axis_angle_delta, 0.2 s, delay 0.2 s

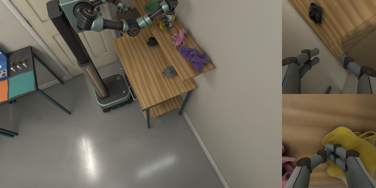R 648 -207 1188, 0 9 -100, -16 98 9, 0, tips 0 -1 144, 12 0 145, -12 -1 145. L 458 256 1066, 60 -16 -79, -53 66 -54, 43, tips 0 31 146, 12 -30 147, -12 -29 147. Base. Camera 111 -1147 2148, 11 43 -90, 93 -37 -6

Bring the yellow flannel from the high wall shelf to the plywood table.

right position: -0.1 -0.2 1.3; rotation: -0.11 -0.99 -0.10 4.5; thumb: 0.0 1.8 -1.1; index: 0.0 -1.4 -0.7; middle: 0.0 -1.4 -0.7
left position: 0.0 -0.1 0.0; gripper: 4.3; thumb: 0.0 0.1 0.0; index: 0.0 0.0 0.0; middle: 0.0 0.0 0.0
base: 0.0 0.0 0.0
